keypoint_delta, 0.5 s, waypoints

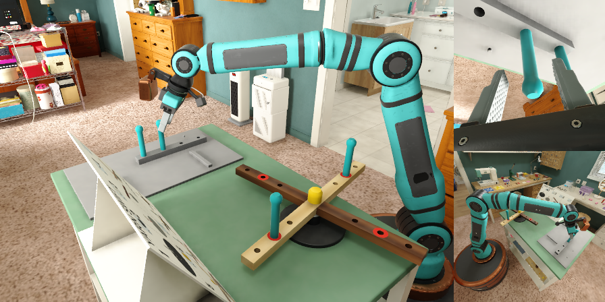R -211 432 975, -42 91 7, -16 0 -99, 51. Camera 555, -1 48 88, 100 3 0

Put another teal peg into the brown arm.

R483541503
